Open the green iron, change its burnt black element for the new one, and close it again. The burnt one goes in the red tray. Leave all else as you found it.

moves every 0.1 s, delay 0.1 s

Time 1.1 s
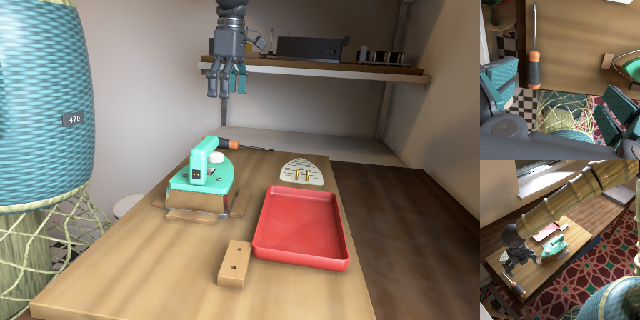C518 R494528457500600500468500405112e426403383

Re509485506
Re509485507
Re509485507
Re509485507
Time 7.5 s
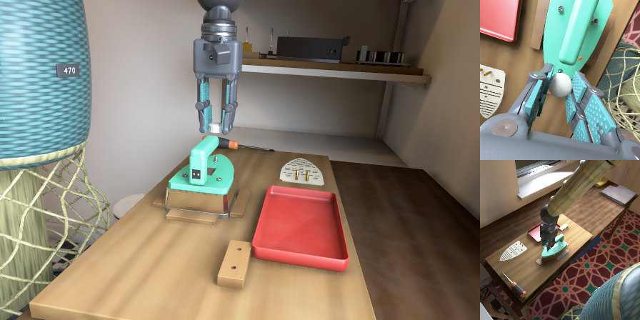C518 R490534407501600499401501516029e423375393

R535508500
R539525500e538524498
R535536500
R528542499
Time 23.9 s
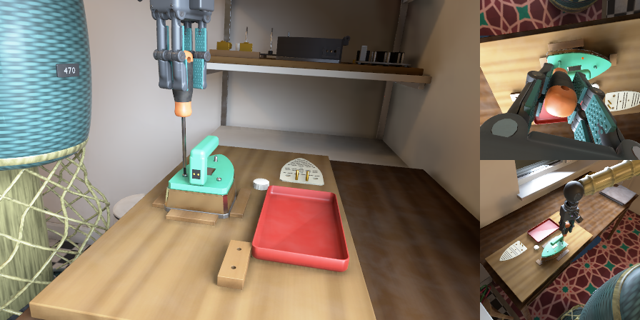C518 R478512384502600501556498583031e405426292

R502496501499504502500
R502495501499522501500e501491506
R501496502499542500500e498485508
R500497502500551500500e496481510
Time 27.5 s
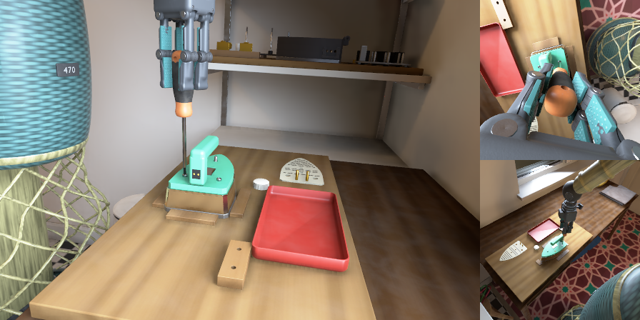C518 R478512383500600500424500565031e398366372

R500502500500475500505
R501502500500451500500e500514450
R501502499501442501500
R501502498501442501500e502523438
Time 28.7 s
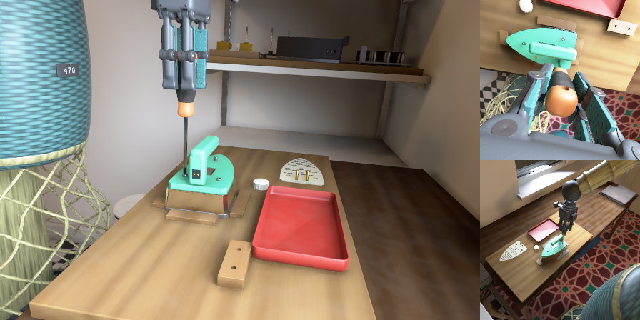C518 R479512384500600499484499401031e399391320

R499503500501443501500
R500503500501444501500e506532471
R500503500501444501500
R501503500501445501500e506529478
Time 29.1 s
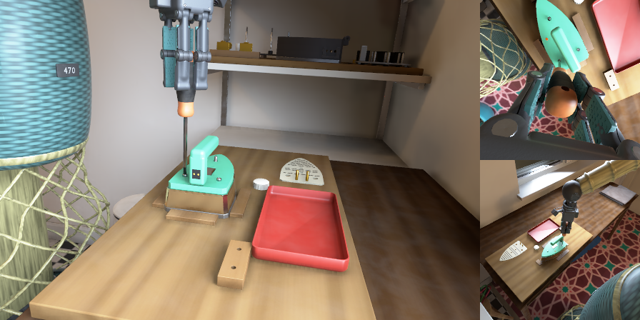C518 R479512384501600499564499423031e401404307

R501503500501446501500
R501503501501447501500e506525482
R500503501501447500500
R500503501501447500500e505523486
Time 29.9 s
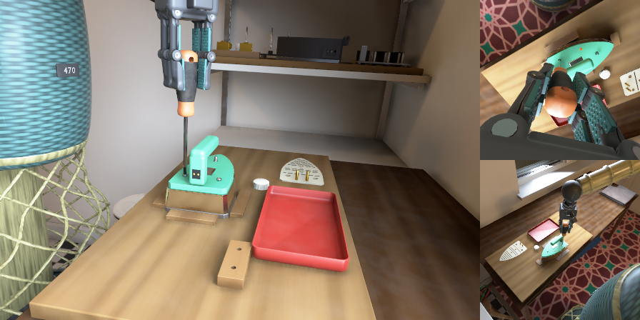C518 R479512384500600500574500567031e406423294

hold
hold
hold
R500499500500500501490
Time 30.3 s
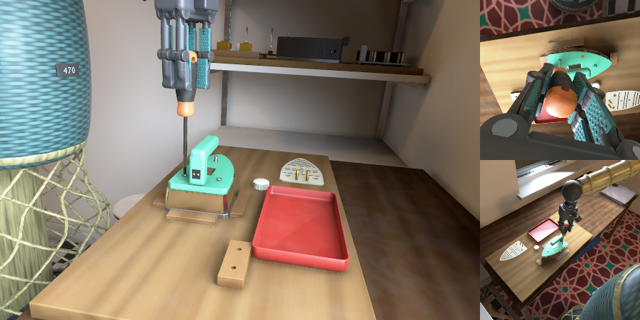C518 R479512384501600500556500583031e406426293

R500496499500503501500
R499495499500522500500e496492503
R499496500499542500500e496485507
R499498501499551500500e496481510
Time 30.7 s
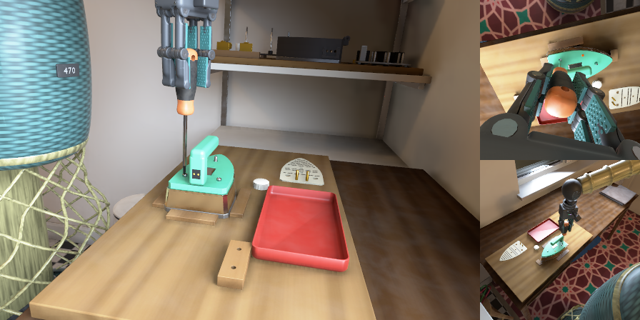C518 R479511384500600500567500574031e405425293

R500499501500552501500
R500499500500552500500e495480512
R499499500500552500500
R499499500500552500500e494478514
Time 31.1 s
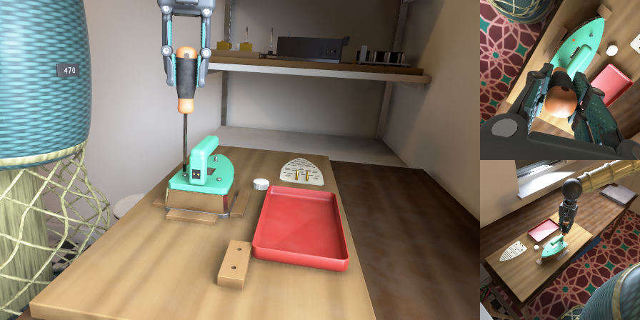C518 R479511384500600500600500505031e403416298

R499499500500553500500
R498500500499555501500e495475519
R498499501499555501500
R499499501500555500500e494473523
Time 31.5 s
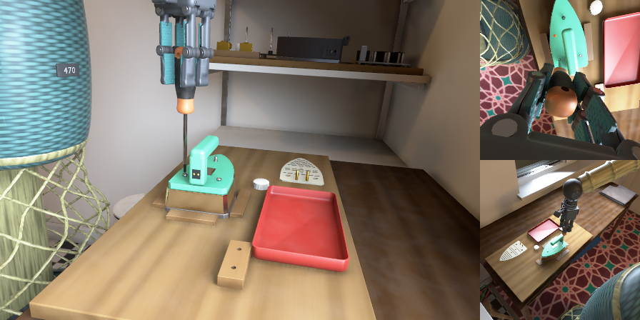C518 R479511383500600500572500431031e401406305

R499499501500556500500e494473525
R499500501500557500500
R500499501499557500500e495469535
R500498502499558500500
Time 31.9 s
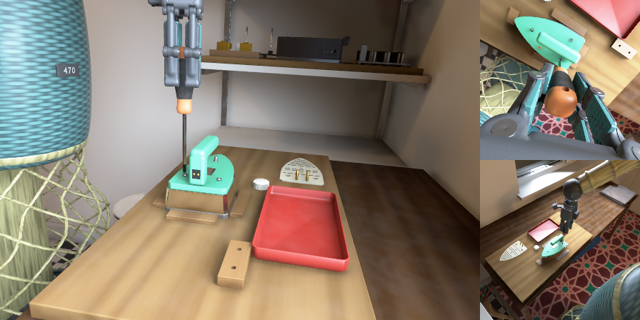C518 R478511383500600500496500400031e398393317

R500499502500558500500e495469542
R500499501500557500500
R500499501500557500500e497472548
R501499501499557500500
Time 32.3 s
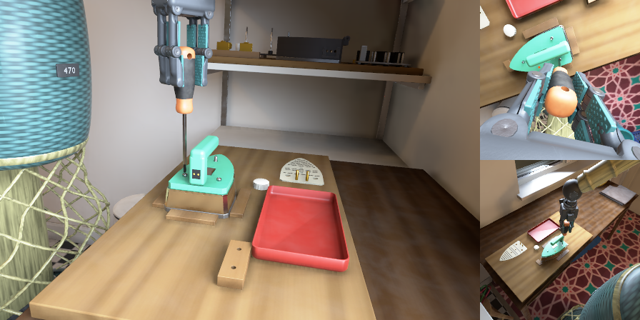C518 R478511384500600500420500440031e396379335

R501500501499557501500e500477554
R501499501500557500500
R501499501500557500500e500483556
R500499501500550500500
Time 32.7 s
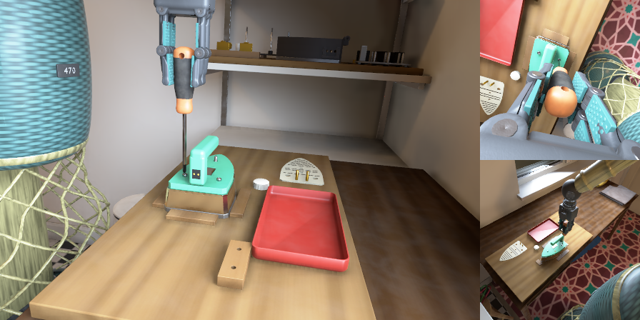C518 R479511384500600500403500522031e396369359

R501500500499528500500
hold
R500500499500501500500
hold
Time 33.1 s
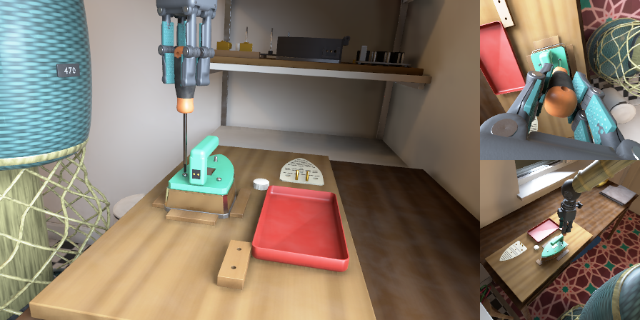C518 R479510384500600499423500564031e397366373

hold
R500500502
R500502501
R500505500e504502495
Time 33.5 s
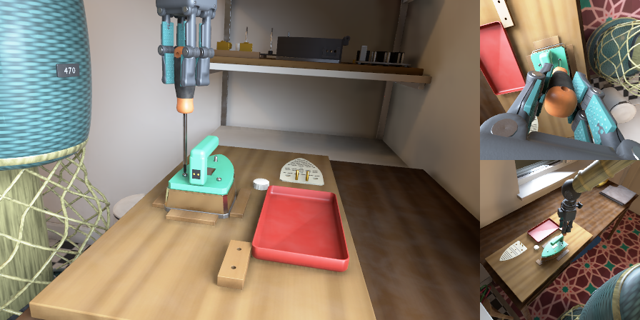C518 R479511384500600500424500564031e397366373

R500505500e505502494
R500503500e503501498
Re501501501
R499502501500500500500
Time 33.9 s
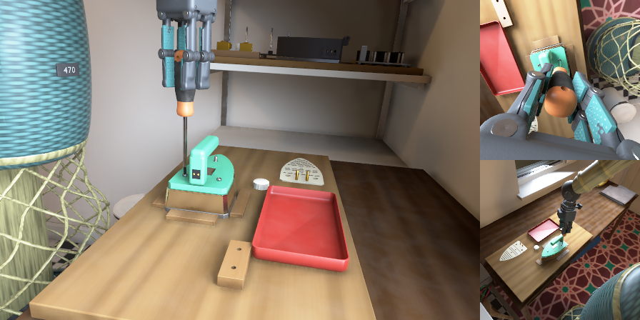C518 R479512384500600500424500564031e398366372

hold
R500502500500493500505
R499502500501471500500
R499502499501451500500e499513449
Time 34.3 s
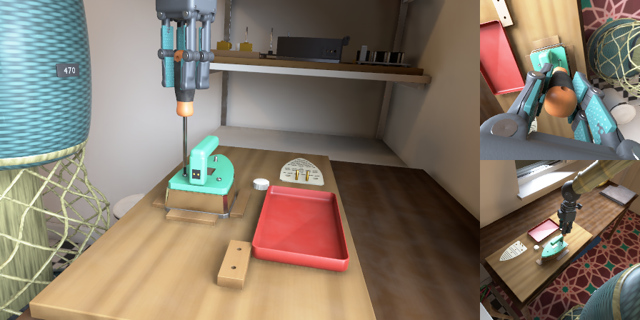C518 R479512384500600499421501561031e398366372

R498502498501443500500e500519439
R499502498501442500500
R499502499501441500500e503527440
R500502500501441501500e504531441
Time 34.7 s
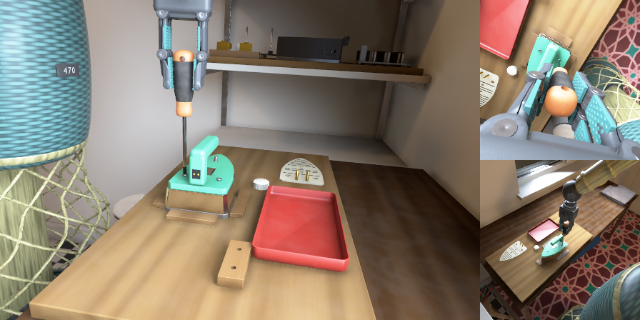C518 R478512384501600500401500487031e397372350

R500502499501442500500e505533445
R500502499501442500500
R500502499501442500500e505534454
R500502499501442500500e506537456
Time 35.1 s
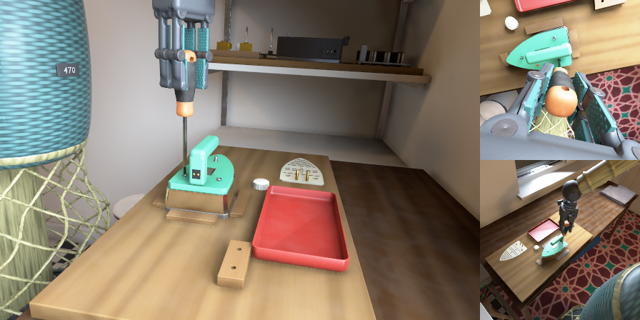C518 R478512384500600499447500415031e398385327

R501503499501442500500
R501503499501442500500e507535466
R501503500501443500500
R501503500501444500500e506531474
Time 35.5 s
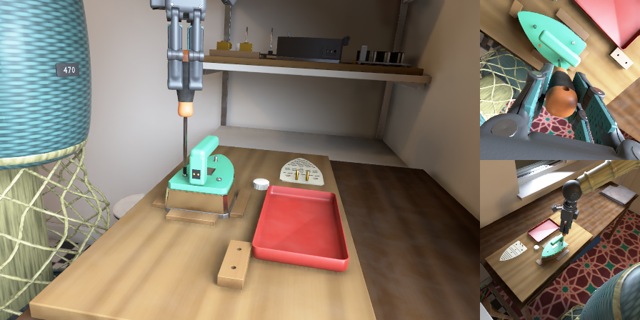C518 R479512384500600499531499405031e400399311

R501503501501445500500e507530477
R501503501501445500500
R501503501501445500500e507527482
R501503501501447500500
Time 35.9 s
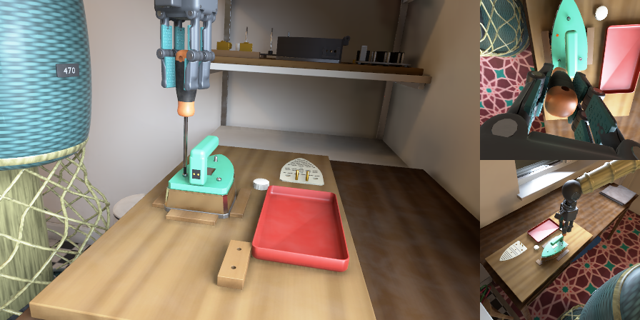C518 R479512384500600500591500459031e402410302

R501502501500447500500e506525485
R500502501500447500500
R500502500501447500500
R500502500501447500500e505521488
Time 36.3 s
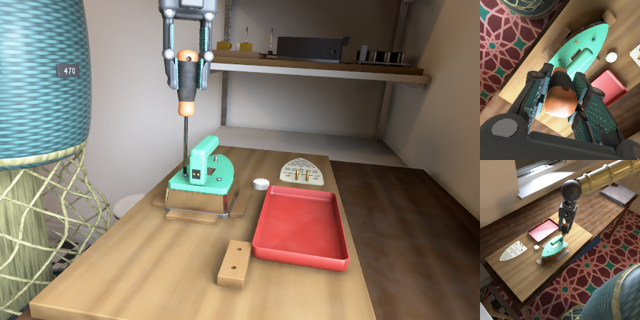C518 R480512384500600499593500537031e405420296

R500502501500457500500
R500502501500477500500
hold
hold
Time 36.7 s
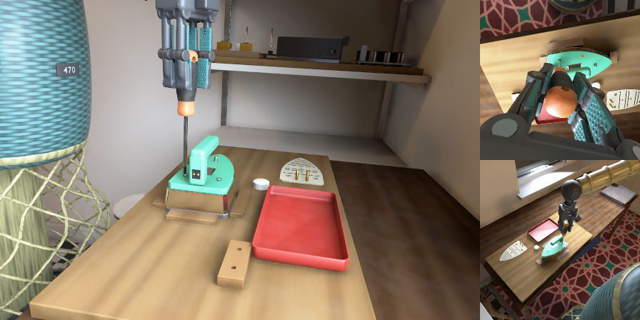C518 R480512384500600500557500582031e406426293

hold
R500499500500500501490
R500496500500504500500
R499495500500522500500e496493503
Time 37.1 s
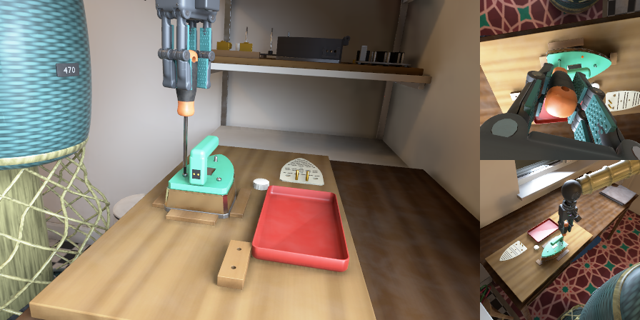C518 R480512384500600500556500583031e406426293

R499496500500541500500e496487507
R500498500500550501500e496482510
R500499500500552501500
R500499500499553500500e495480512
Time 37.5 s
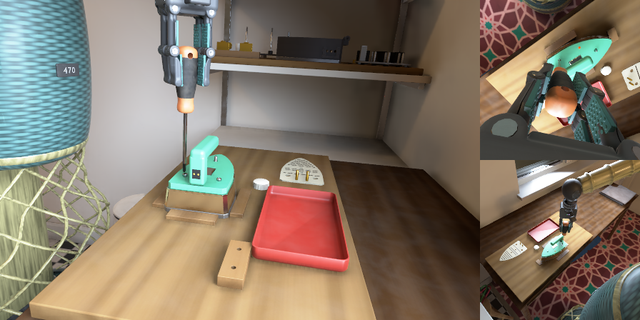C518 R479511384500600500590500544031e404421295

R499499500499554500500
R499499499500555500500e494478514
R499499500500555500500
R499500500500555500500e494475518
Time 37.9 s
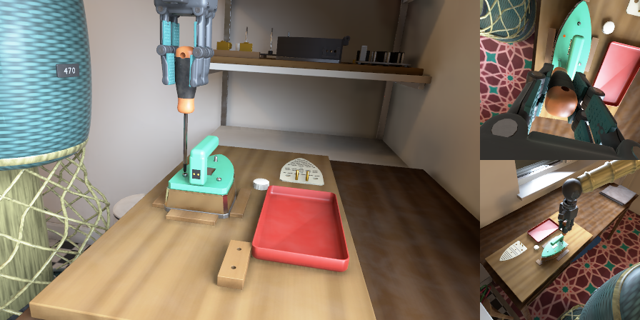C518 R479511384500600500593500464031e402411301

R499499500500555500500
R499499500499555501500e494473523
R498499501499556501500
R499499501500557500500e493470530
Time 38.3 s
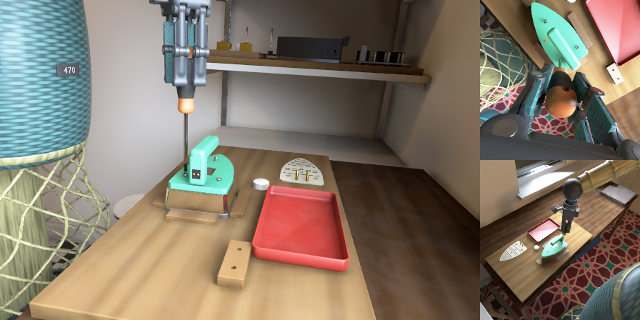C518 R479511383500600500536500407031e399400310

R499499501500557500500
R499499501500557500500e495469538
R500499502499557500500e495470541
R500499502499557501500
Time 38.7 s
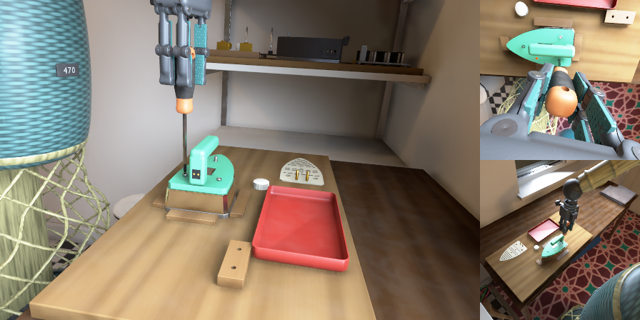C518 R478511383500600500461500408031e397386325

R500499501500558501500e497471550
R500499501500558500500e497473551
R500499501499557500500
R501499501499557500500e500479557
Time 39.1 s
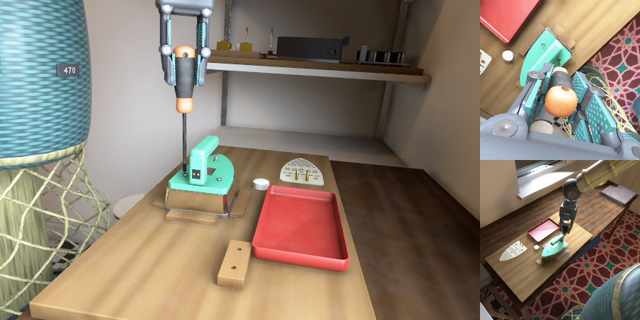C518 R478510384500600501402500481031e396374346

R501499502499557500500
R501500501500548500500e501488547
R500500501500526500500
R500501500
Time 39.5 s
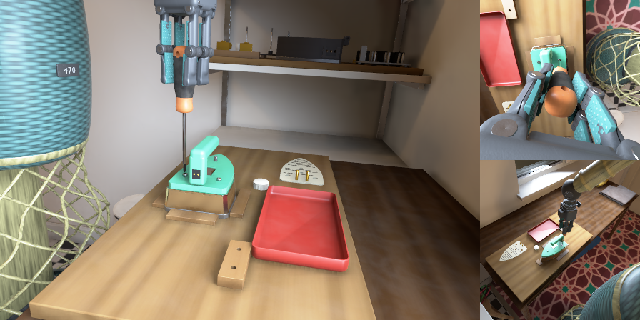C518 R479510384500600500420500559031e396366370

hold
R500502500
R500504501500500500500
R500505500
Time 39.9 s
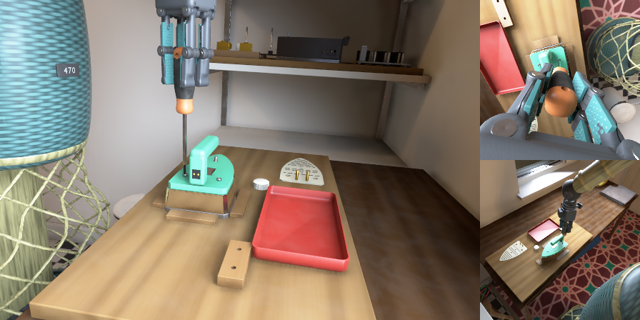C518 R479511384500600500423500564031e397366372

hold
hold
R499502500500476500505e500506475
R498502500500451500500
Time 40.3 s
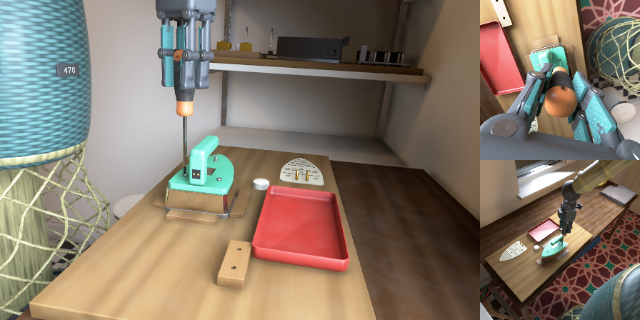C518 R479512384500600500424500565031e398366372

R498502498501442500500e499518440
R499502498501442500500e501523436
R500502499501442500500
R500502499501441501500e503530441
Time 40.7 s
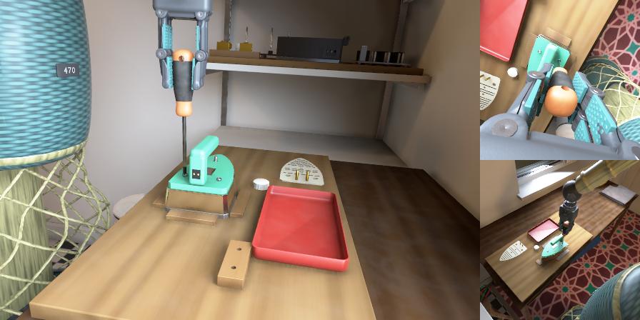C518 R478512384500600499400500491031e397372350

R500502499501441500500
R500502498501442500500e504534446
R500503499501442500500
R501503499501441501500e506536456
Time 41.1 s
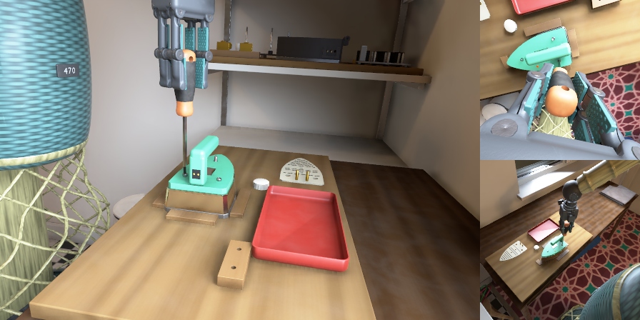C518 R478512384501600499443500418031e398384328

R501503499501442501500
R501503499501442500500e507535464
R501503500501443500500
R501503500501444500500e508532473
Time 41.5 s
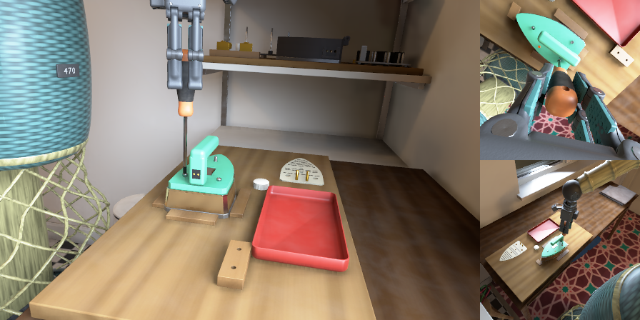C518 R479512383500600500516499401031e400398312

R501503500500444500500
R501503500501444500500e506529479
R501503501501445500500e507529481
R501503501500445500500
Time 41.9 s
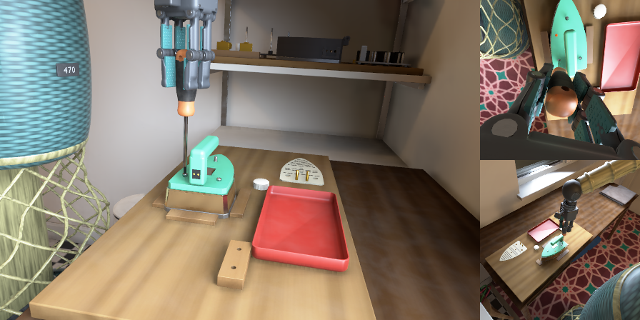C518 R479512384500600500590500456031e402410302

R501503501500446500500e507524486
R501503501500447500500
R500503501501447500500e506523488
R500503501501447500500
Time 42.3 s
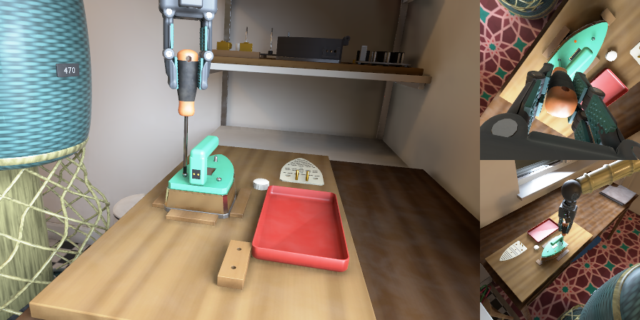C518 R480512384500600499594500535031e405419296

R500503501500455500500e505518491
R500503500500475500500
hold
R500503500
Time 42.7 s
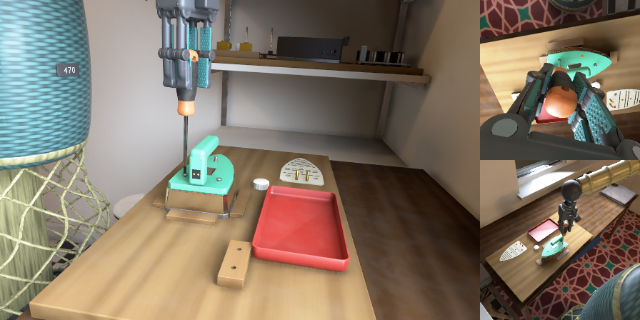C518 R480512384500600500557500582031e406426293

hold
R500501500500500501490
R500498500
R500496500500508500500
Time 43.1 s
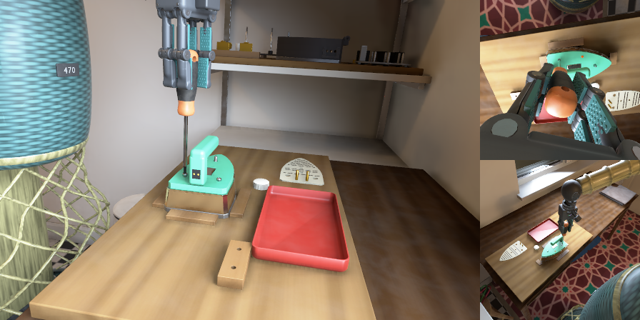C518 R480512384500600500556500583031e406426293

R500495500500529500500
R500496500500546500500e494483508
R500498500500551501500e495483509
R499499499499552501500
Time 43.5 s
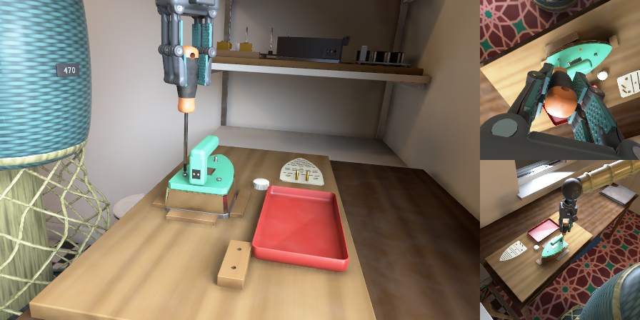C518 R480511384500600500578499563031e405422295

R499499499499553500500e495479512
R499499500499554500500
R499500500500555500500e494478514
R499500500500555500500
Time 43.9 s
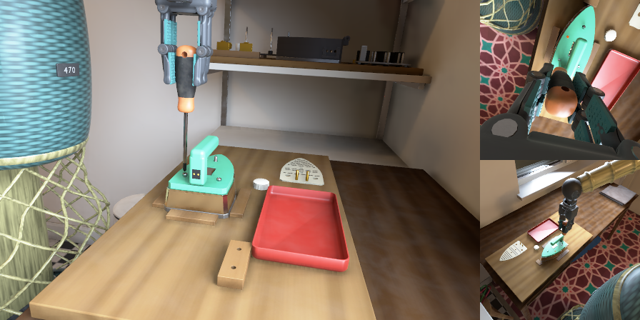C518 R479510384500600500598500478031e403413300

R498499500500554500500e493476518
R498499501500555500500
R498499500500555500500e493473524
R499499500499557501500e494472527
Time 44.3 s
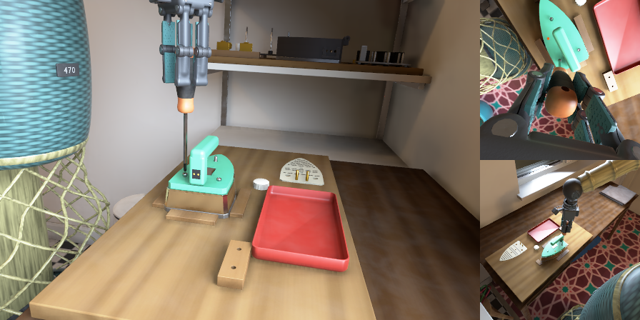C518 R479510383500600500550500413031e400402308

R498499501500558501500
R499499502500557500500e494468536
R499499502499557500500e495468540
R499499502499557501500
